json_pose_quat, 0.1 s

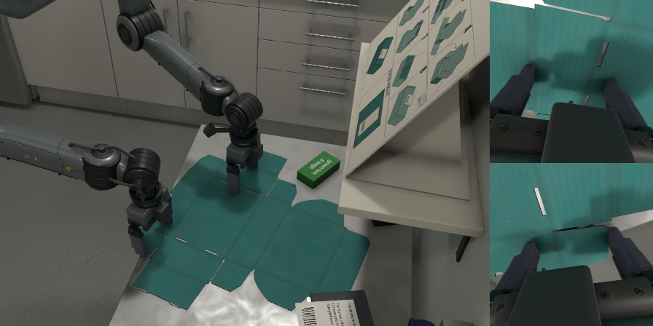R 329 -128 19, 0 3 -100, 1 -100 -3, 94. L 420 142 15, 0 0 -100, 1 -100 0, 94. Base. Camera 879 -753 990, -33 65 -68, 89 46 1
{"right": {"position": [0.329, -0.128, 0.019], "rotation": [0.013, -1.000, -0.005, 0.001], "gripper": 0.094}, "left": {"position": [0.420, 0.142, 0.015], "rotation": [0.001, -1.000, -0.006, -0.001], "gripper": 0.094}, "base": [0.000, 0.000, 0.000]}

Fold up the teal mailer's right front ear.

{"right": {"position": [0.329, -0.113, 0.043], "rotation": [0.022, -1.000, -0.008, 0.000]}, "left": {"position": [0.415, 0.144, 0.002], "rotation": [0.001, -1.000, -0.011, -0.001]}}
